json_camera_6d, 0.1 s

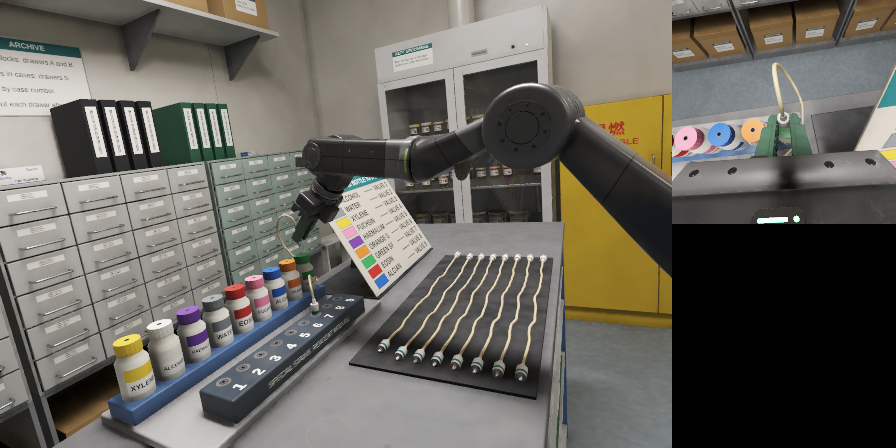R -81 25 908, -44 73 52, 56 -23 80, 13. Base. Camera 356, -13 -97 -19
{"arm": {"position": [-0.081, 0.025, 0.908], "rotation": [-0.699, -0.647, 0.305, 0.560, -0.230, 0.796], "gripper": 0.013}, "base": [0.000, 0.000, 0.000]}

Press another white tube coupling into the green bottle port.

{"arm": {"position": [-0.081, 0.025, 0.910], "rotation": [-0.696, -0.650, 0.305, 0.561, -0.227, 0.796], "gripper": 0.000}, "base": [0.000, 0.000, 0.000]}
